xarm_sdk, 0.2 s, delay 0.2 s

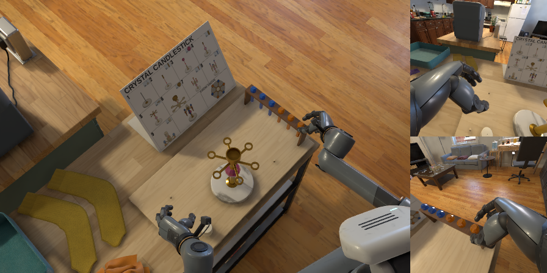R 567 -339 933, 53 38 -76, 44 -89 -14, 18, tips 17 22 123, 26 70 125, 6 43 75, -13 40 67. L 468 189 1012, 47 -46 -76, -69 -72 1, 50, tips 17 -13 124, 27 -79 125, 6 -80 125, -13 -40 67. Camera 67 270 2229, 43 -20 -88, -48 -88 -4
right.set_servo_cartesian([566.6, -339.3, 933.5, -169.7, -39.7, 19.8])
right.set_gripper_position(159)
right.move_thumb(16.8, 22.4, 123.1)
right.move_index(25.7, 70.4, 124.7)
right.move_middle(5.6, 43.4, 75.0)
right.move_ring(-13.1, 40.3, 66.9)
left.set_servo_cartesian([467.7, 188.5, 1012.4, 179.0, -40.8, -42.9])
left.set_gripper_position(442)
left.move_thumb(17.0, -13.2, 123.6)
left.move_index(26.5, -79.4, 124.7)
left.move_middle(5.6, -79.8, 124.7)
left.move_ring(-13.1, -40.4, 66.7)

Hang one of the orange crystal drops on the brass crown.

right.set_servo_cartesian([568.5, -336.7, 930.0, -169.7, -39.7, 19.8])
right.set_gripper_position(94)
right.move_thumb(16.8, 27.3, 123.1)
right.move_index(25.5, 64.2, 124.7)
right.move_ring(-13.1, 40.3, 67.0)
left.set_servo_cartesian([467.3, 188.3, 1012.7, 179.0, -40.8, -43.0])
left.set_gripper_position(443)
left.move_index(26.1, -79.6, 124.7)
left.move_ring(-13.3, -40.4, 66.8)
